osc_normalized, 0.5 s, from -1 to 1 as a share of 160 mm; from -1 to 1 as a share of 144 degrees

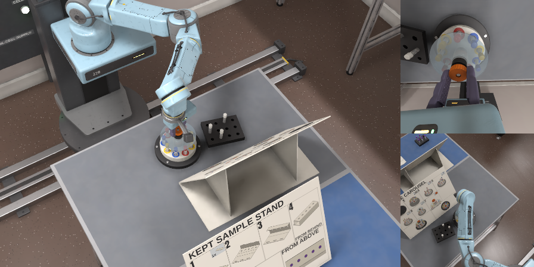R 662 20 113, 0 0 -100, 19 -98 0, 30. Camera 1476 -425 1445, -47 32 -82, 52 85 3

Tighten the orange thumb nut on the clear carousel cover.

[-0.046, 0.004, -0.001, 0.001, -0.001, -0.203, 1.00]
